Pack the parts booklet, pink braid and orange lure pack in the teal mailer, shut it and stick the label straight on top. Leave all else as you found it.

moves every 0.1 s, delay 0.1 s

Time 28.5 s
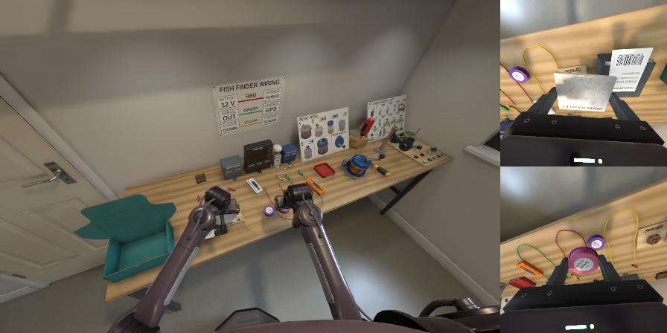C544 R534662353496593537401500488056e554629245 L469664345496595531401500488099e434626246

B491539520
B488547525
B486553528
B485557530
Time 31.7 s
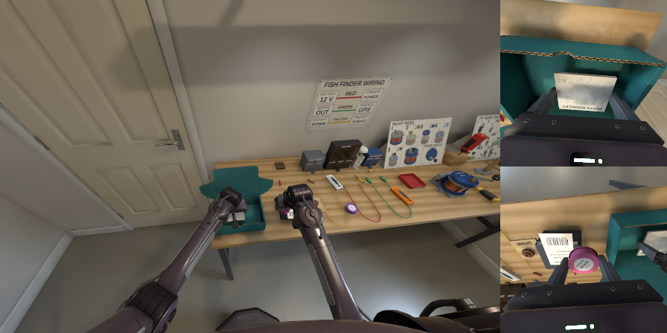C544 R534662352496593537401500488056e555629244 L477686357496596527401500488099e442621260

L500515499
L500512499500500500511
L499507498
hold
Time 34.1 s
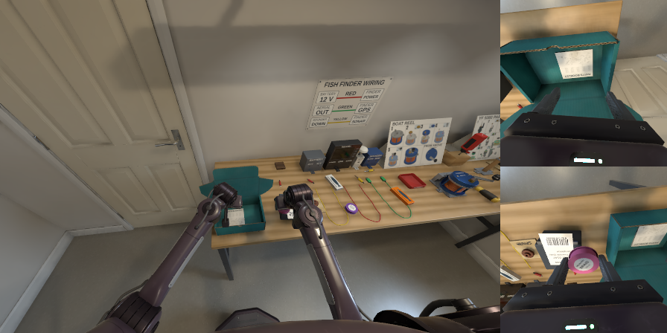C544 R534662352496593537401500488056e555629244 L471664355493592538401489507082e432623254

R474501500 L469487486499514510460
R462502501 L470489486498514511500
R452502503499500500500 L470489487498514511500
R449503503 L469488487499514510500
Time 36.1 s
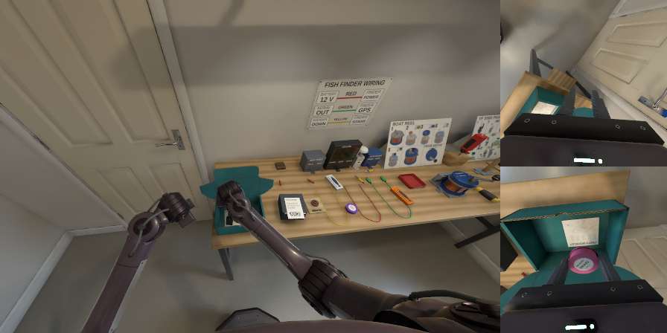C544 R477666356496594534401500488056e541621271 L432648338476587544440452564030e417624233

L501499499
hold
hold
R502514502
R503530506
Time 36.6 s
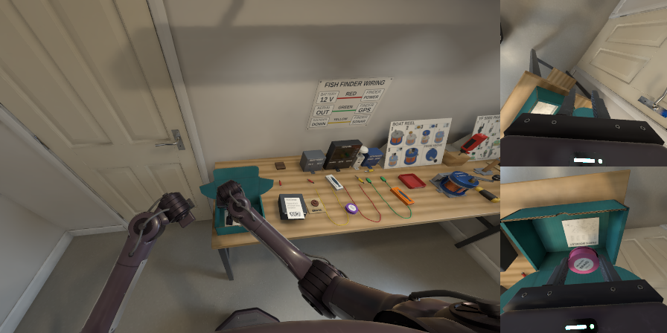C544 R477666356496594534401500488056e541621271 L432649338476587544440452563030e417624234

R503539505501500501500
R502539501
R501532498
R501523498
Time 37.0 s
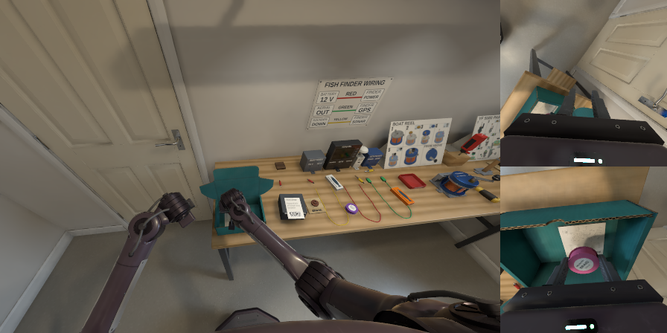C544 R478682358496594534401500488056e539621270 L432649338476587544440452564030e417624233

R501517499
R501514500500500500513
R501507500
R501501499
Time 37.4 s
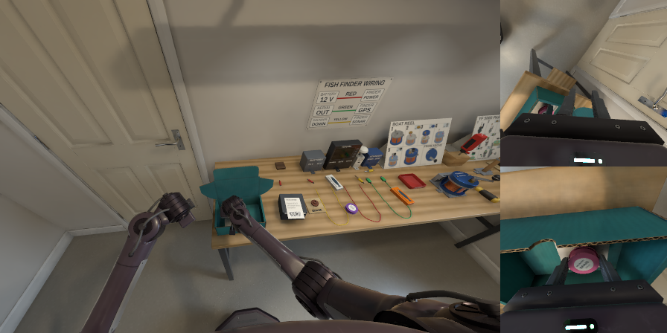C544 R478691358496594534401500488056e537621271 L432648338476587544440452563030e417624234

hold
hold
hold
hold
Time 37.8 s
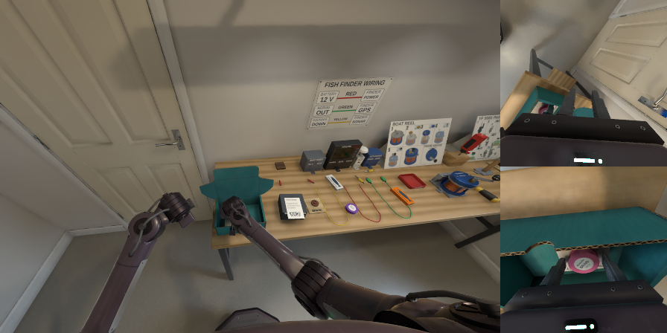C544 R478692358496594534401500488069e537621271 L432649338476587544440452563030e417624234

hold
R501484499
R501468499
R502456499
R506451500500500500510
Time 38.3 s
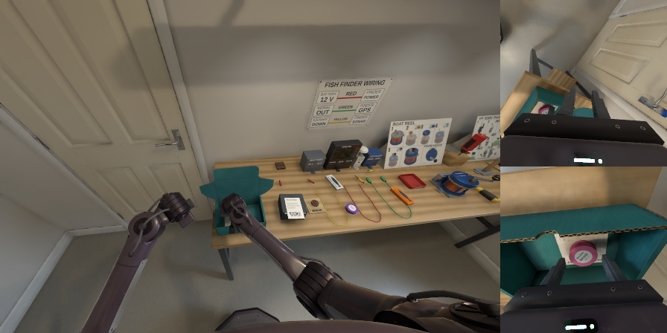C544 R478685357496594534401500488069e538621270 L432649338476587544440452564030e417624233

R519456501
R534467502499499499500
R546483503
R552496504498498500500
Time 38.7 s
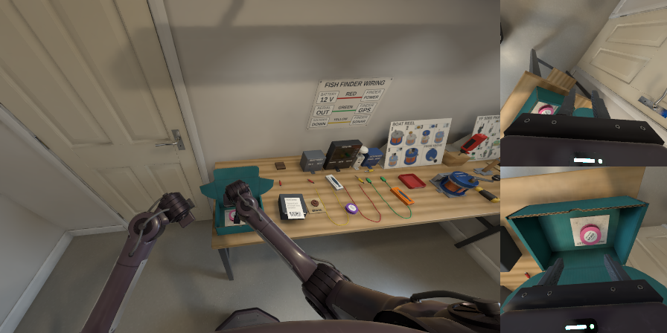C544 R486667358496594534401500487079e545623269 L432649338476587544440452563030e417624234

R555503503498498500500
R553503503499498499500
R553503504499498499500
R553503504
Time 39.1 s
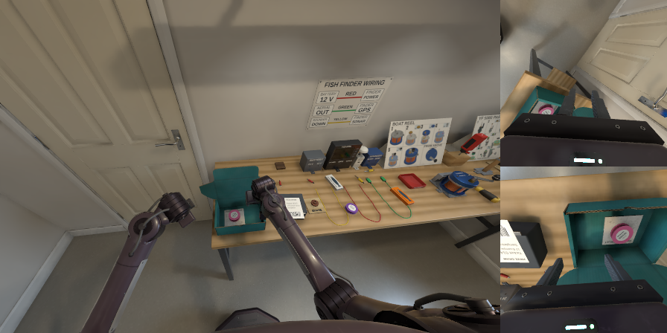C544 R508666360495595532401500484079e550626262 L432648338476587544440451563030e417624234

R553503503499499500500
R553503503498498499500
R552503503498498499500
R552502504499498500500
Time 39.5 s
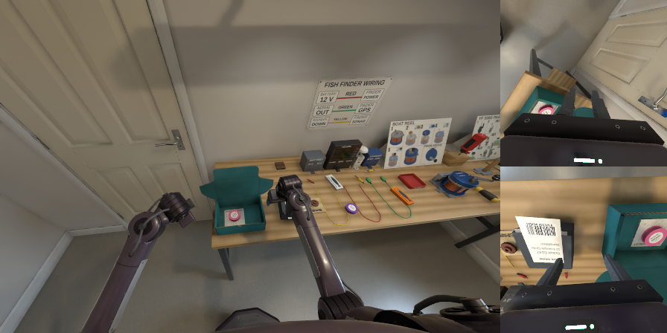C544 R532668362495596529402500481079e550627257 L432649338476587544440452563030e417624234

R552502504499498500500
R553502503499499499500
R553503503499499499500
R552502503499498499500
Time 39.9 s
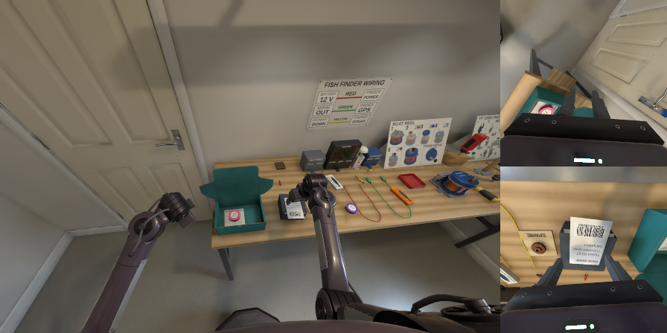C544 R555669364494596527402500479079e549626259 L432649338476587544440451563030e417624234

R552502503498498499500
R552502503
R548502503499499500500
R542502503499498500500
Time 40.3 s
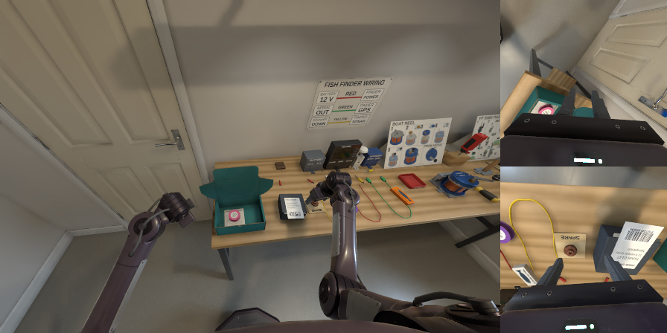C544 R578671366494597525403500476079e553624267 L432648338476587544440451563030e416624234

R530500502
R519499500500500499500
R508499499
hold
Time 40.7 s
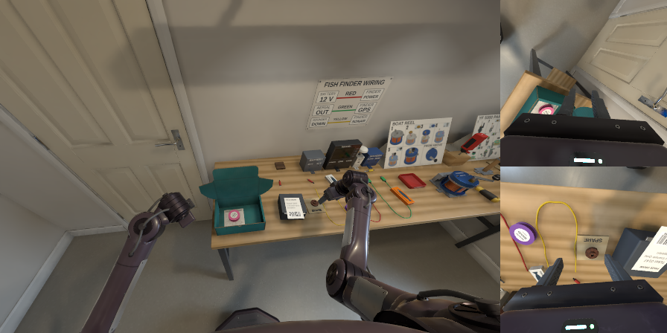C544 R592672367493597523403500474079e558622272 L432648338476587544440451563030e416624233

hold
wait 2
R499499499 L500499499
hold
hold
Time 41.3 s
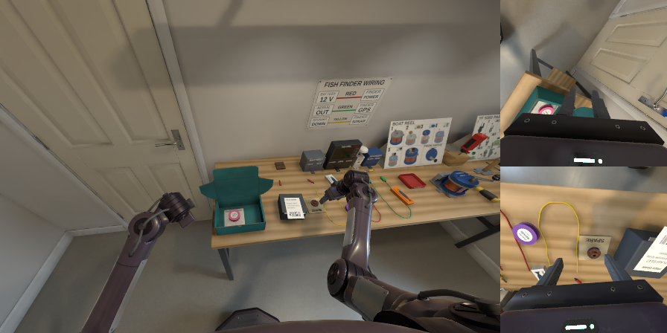C544 R593672367494597524403500474079e559622272 L432648338476587544440451563030e416624234

B500498500
B500493500
B501487500
B502479500
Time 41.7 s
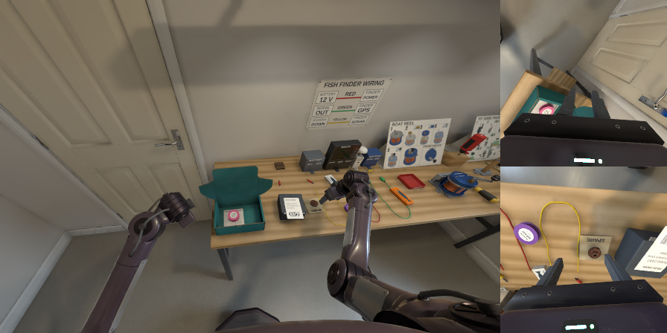C544 R593671367494597524403500474079e559622272 L432649338476587544440452563030e417624234

B502472500
B502466499
B503460499
B504455500
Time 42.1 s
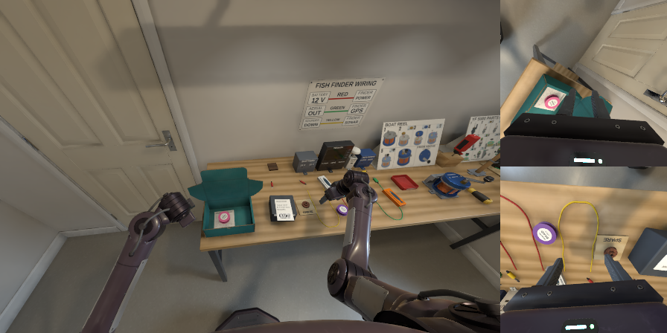C544 R593672367494597524403500474079e560622273 L432648338476587544440452563030e417624234

B504451500
R500500499 B503447499
B504443499
B504440500
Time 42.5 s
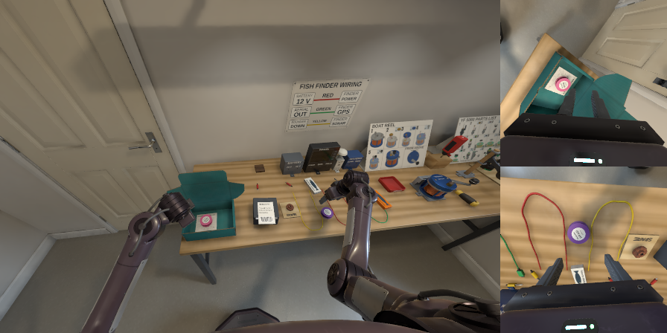C544 R593672367494597524403500474079e556622272 L432649338476587544440452564030e414624233

B504439500
B504439499
B505439499
B505439499
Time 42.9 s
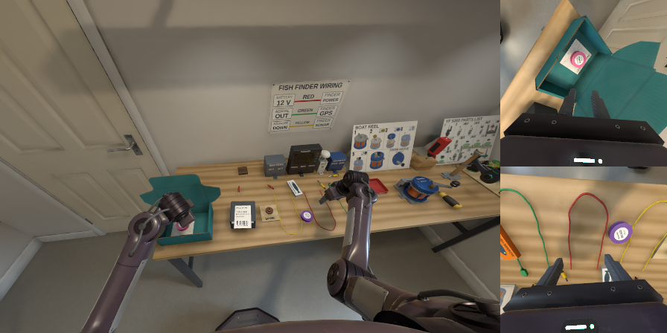C544 R592672367494597524403500474079e555622272 L432648338476587544440451563030e413624233

B504441500
B504443500
B504447499
B504451499
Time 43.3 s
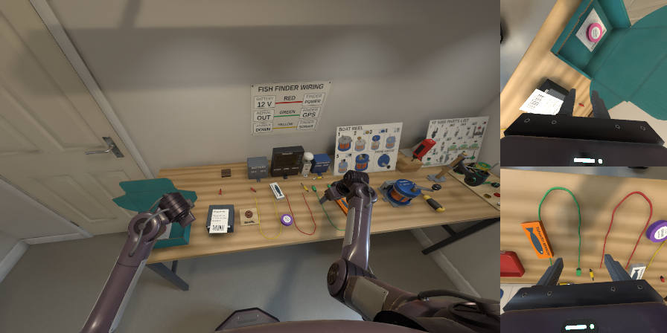C544 R592672367494597524403500474079e555622272 L432648338476587544440451563030e413624233

B503456499
B503461500
B502467500
B502473500
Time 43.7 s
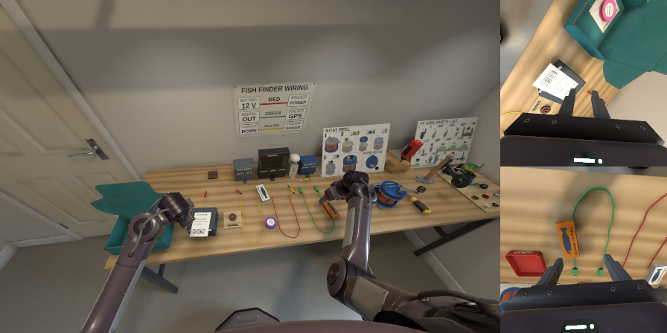C544 R592672367494597524403500474079e556622272 L431648338476587544440451563030e414624233

B501479500
B501486500
B501494500
hold
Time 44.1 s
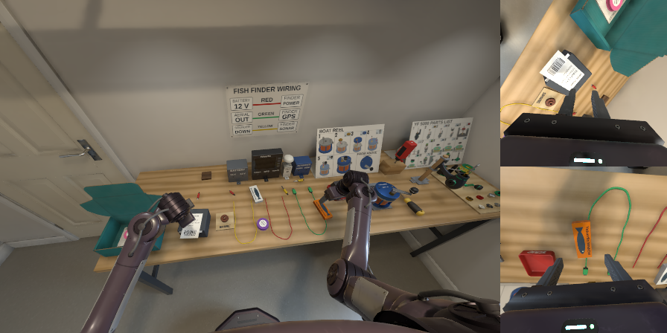C544 R592672367493597524403500474079e557622272 L431648338476587544440451563030e415624233

hold
hold
hold
hold
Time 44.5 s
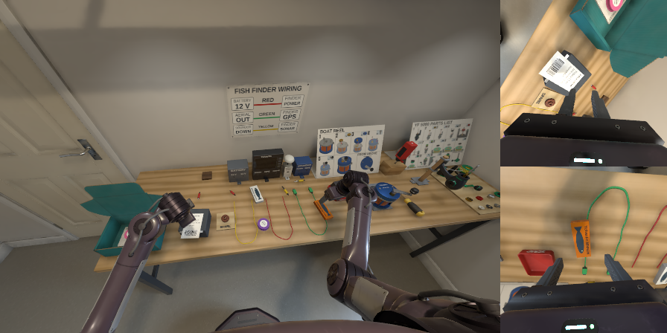C544 R593672367494597524403500474079e559622272 L432649338476587544440452564030e417624234

hold
hold
hold
R499512500
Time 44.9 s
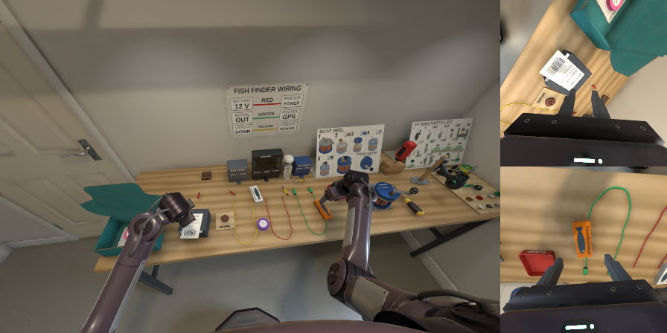C544 R592672367494597524403500474079e559622272 L432648338476587544440451563030e416624234

R500525501
R501530501500499500500
R501528501
R500524500
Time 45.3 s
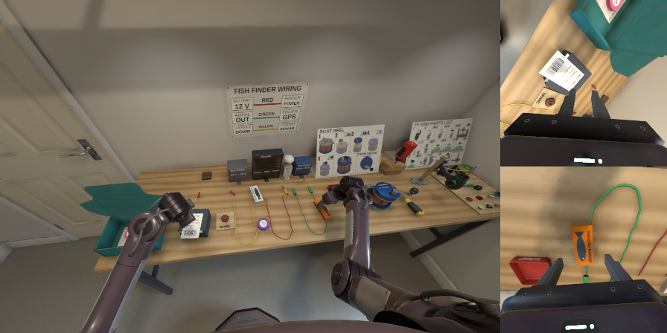C544 R593683368493597523404500473079e561621272 L432648338476587544440451563030e416624234

R499519499
R499517499
R499516499
R500509499
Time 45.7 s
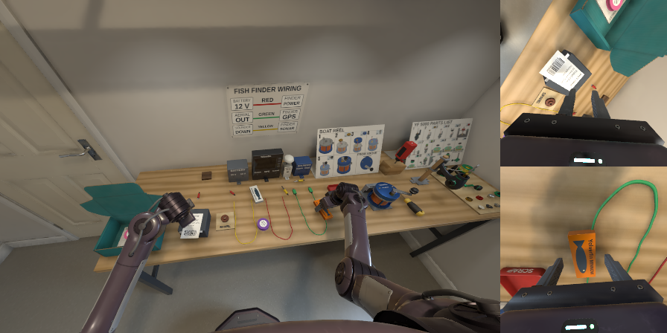C544 R593692368493597523404500473079e564621273 L432648338476587544440451563030e416624234

hold
hold
R499499498500500500460
R499499498500500500460
R499499499500500500460
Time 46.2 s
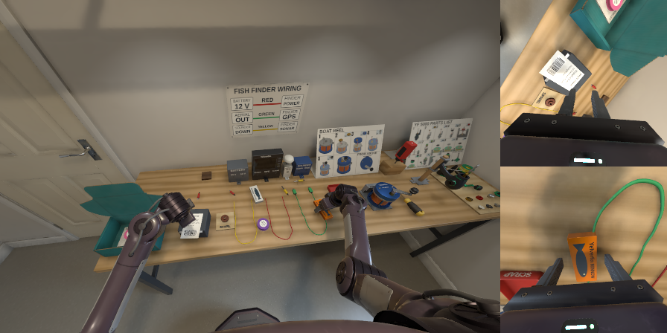C544 R593694368493597523404500473079e564620273 L432648338476587544440451563030e416624234

hold
R500498499500500500460
R500498499
hold
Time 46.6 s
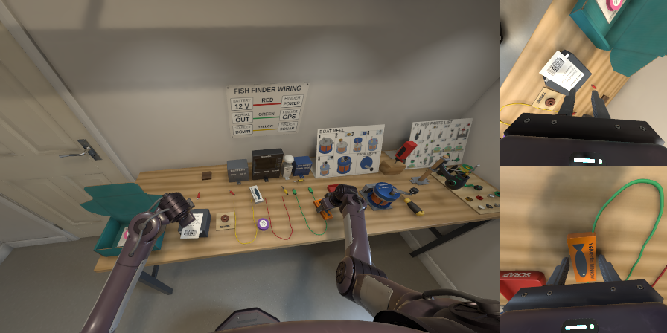C544 R593694368493597523404500473048e564620273 L432648338476587544440451564030e416624234

hold
hold
R500499499500500500493
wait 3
R499485499
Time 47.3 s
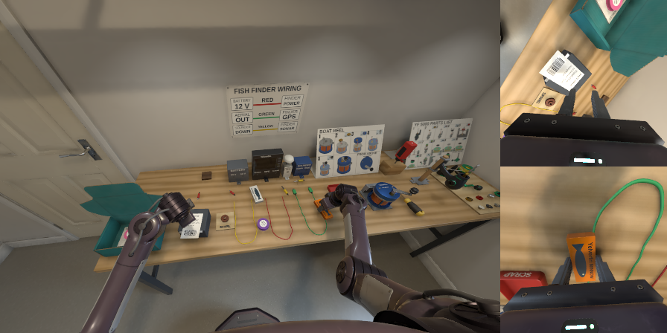C544 R593694368493597523404500473043e564620274 L432648338476587544440451563030e416624234

R499469499
R499458499
R496452498500500500500
R488452496
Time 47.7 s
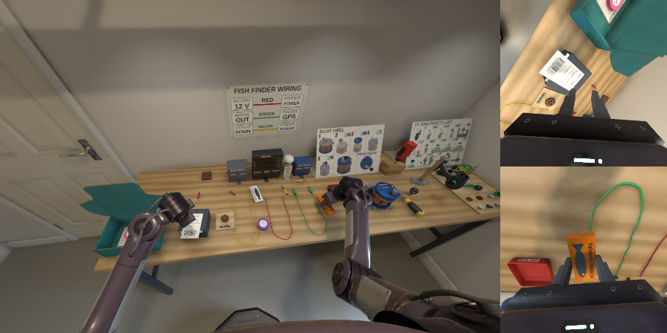C544 R593680368494597523404500473043e562621273 L432648338476587544440451563030e416624234

R478458494500501500500
R465473492
R454487490500502500500
R450495489500502500500
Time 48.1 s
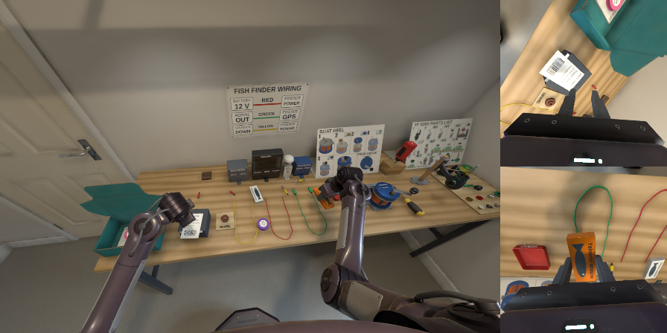C544 R581665366494597524403500475043e554623270 L432648338476587544440451563030e416624234

R450498488500502500500
R450500488500502501500
R450500488500502501500
R450499489500502500500
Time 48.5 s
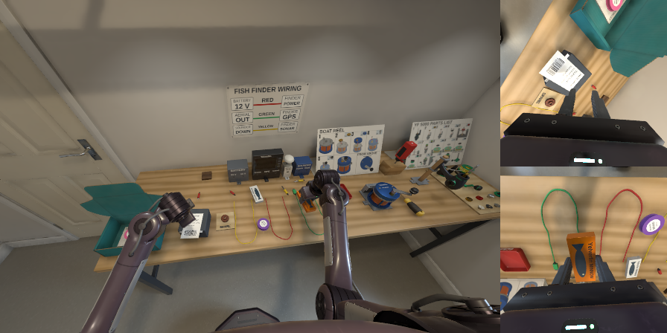C544 R559664361495597524402500479043e549626261 L432648338476587544440451563030e417624234

R451499489500502500500
R451499488500502501500
R451499488500502501500
R451499489500502500500
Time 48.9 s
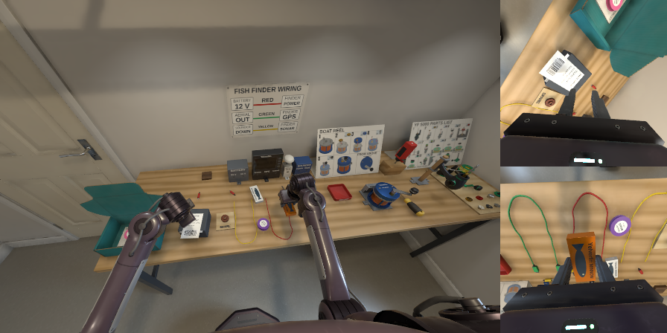C544 R537664356496597524402500482043e550627255 L432648338476587544440452563030e417624234

R451499489500503500500
R451499489
R452499489500502501500
R453499489500502501500
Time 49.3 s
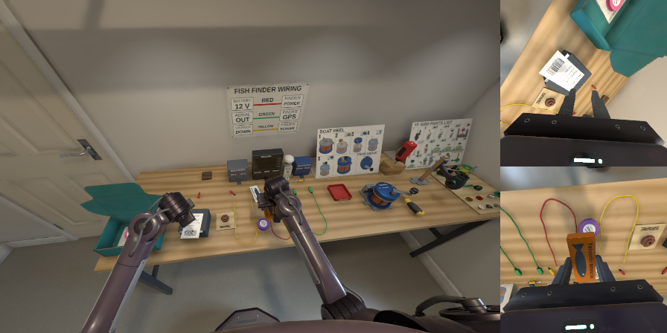C544 R515664352497597524401501486043e552627256 L432648338476587544440451563030e417624234

R458499490500502500500
R470499492
R482498495
R492499497500500501500
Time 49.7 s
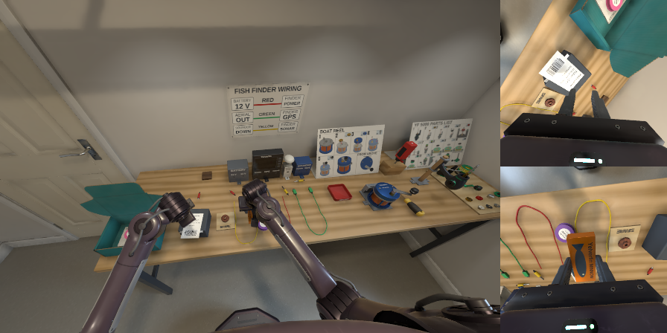C544 R499664348498597524401501488043e551626261 L432648338476587544440452563030e417624234

hold
hold
hold
hold
hold
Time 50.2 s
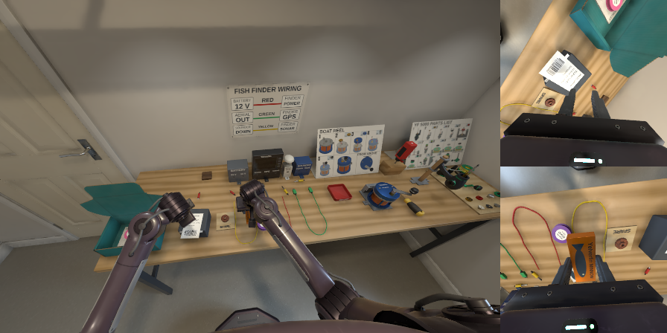C544 R497664348497597524401500488043e550626261 L432648338476587544440452563030e417624234

R502499499
hold
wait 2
B500502500
B499507500
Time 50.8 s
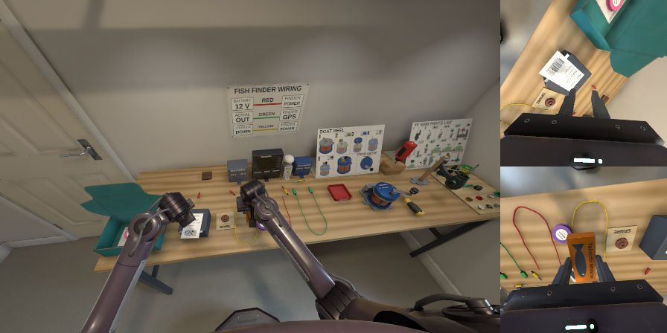C544 R498664348497597524401500488043e550626261 L432648338476587544440452563030e417624234

B499513500
B498520500
B498528500
B497534501
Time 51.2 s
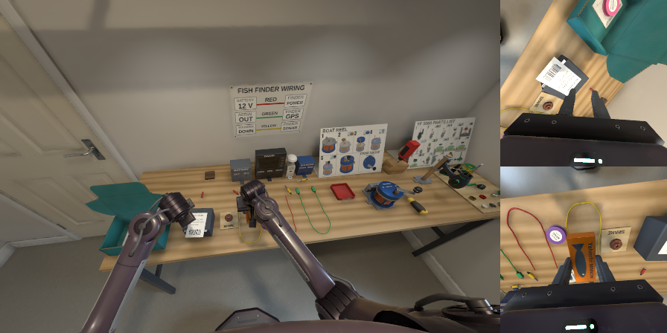C544 R497664348497597524401500488043e551626261 L432648338476587543440451563030e417624234

R498499499 B497540501
B496545501
B496549500
B495553500
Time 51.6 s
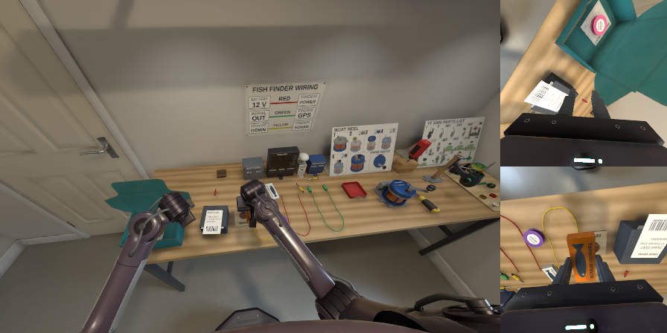C544 R498664348497597524401500488043e550626261 L432648338476587544440451563030e416624234

B495557501
B495559501
B495560501
B495561501
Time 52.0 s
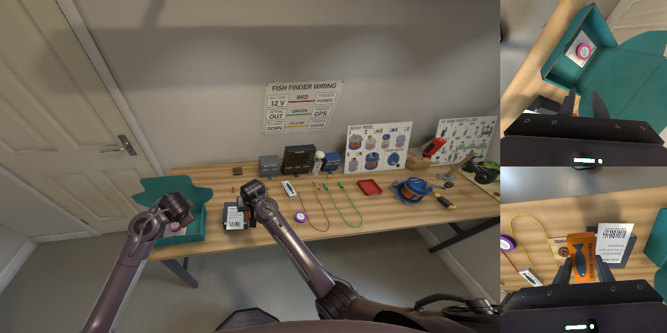C544 R498664348497597524401500488043e553626262 L432648338476587544440451563030e420624234

B495562500
B495561500
B495559501
B495556501
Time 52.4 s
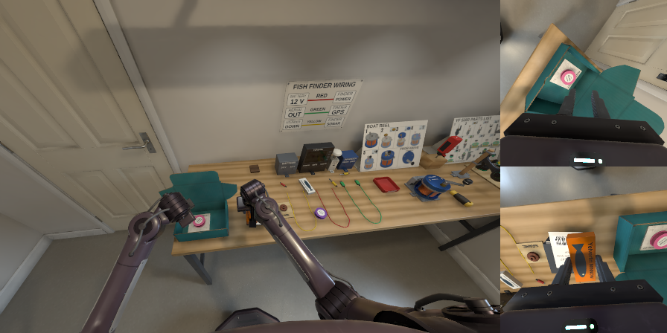C544 R498664348498597524401500488043e554626262 L432648338476587544440452563030e420624234

B495553501
B496549500
B496544500
B497539500
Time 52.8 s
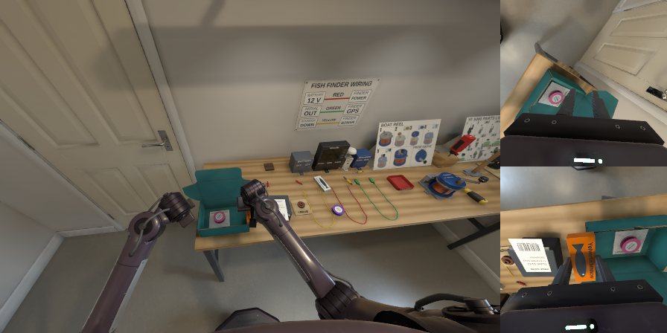C544 R498664348498597524401501488043e554626262 L433648338476587544440452563030e420624235

B497533501
B498527501
B498520500
B499513500
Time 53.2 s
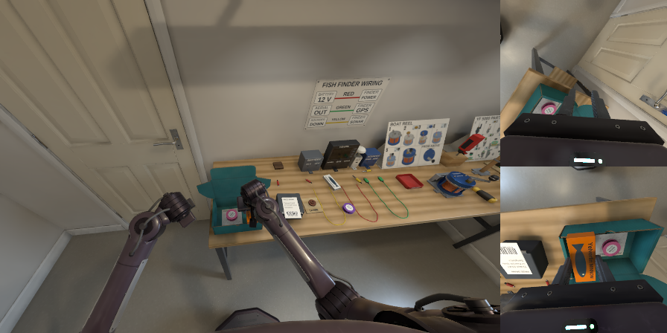C544 R498664348498597524401501488043e552626261 L433649338476587544440452563030e419624234

B499506500
hold
hold
hold
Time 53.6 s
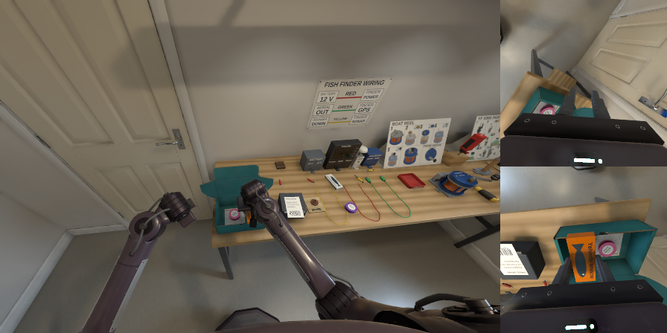C544 R498664348497597524401500488043e551626261 L433648338476587544440451564030e417624234

hold
hold
hold
hold
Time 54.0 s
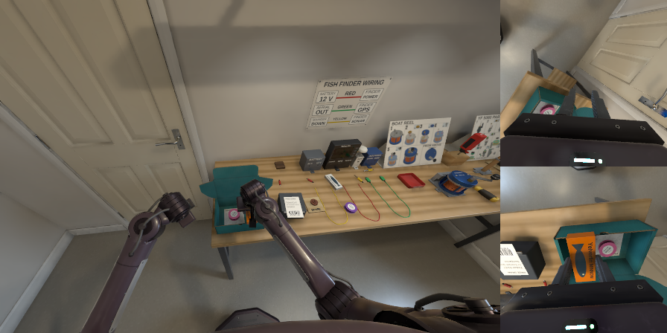C544 R498664348497597524401500488043e550626261 L432648338476587544440452563030e417624234

hold
R501500512
R500503525
R499513529
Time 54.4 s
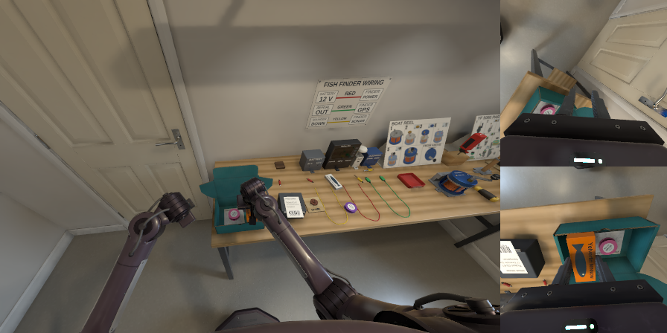C544 R497664354498597524401500488043e547625265 L432648338476587544440451563030e417624234

R500524526
R501531515
R501534504
R501535498
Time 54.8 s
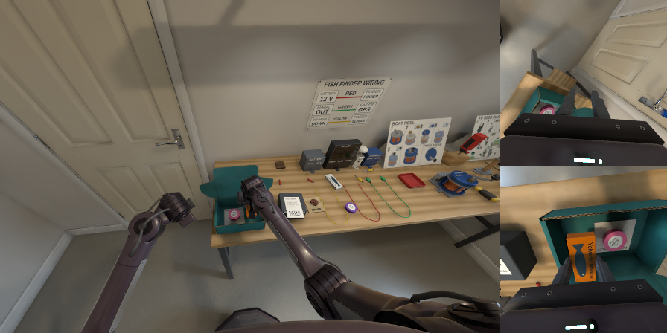C544 R498676361498597524401500488043e545623269 L432649338476587544440452564030e417624233

R501532498
R501524499
R501517499
R501514499
